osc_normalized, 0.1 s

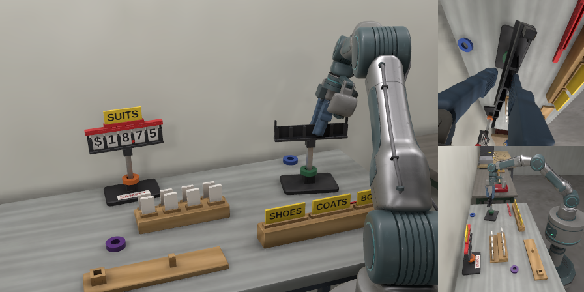R 621 -333 191, 13 28 -95, -88 47 1, 27. Base. Camera -397 604 747, 79 -46 -40, -52 -86 -4

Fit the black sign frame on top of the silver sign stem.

[-0.005, 0.002, 0.030, 0.000, 0.000, 0.000, 0.40, 0.000, 0.000, 0.000]
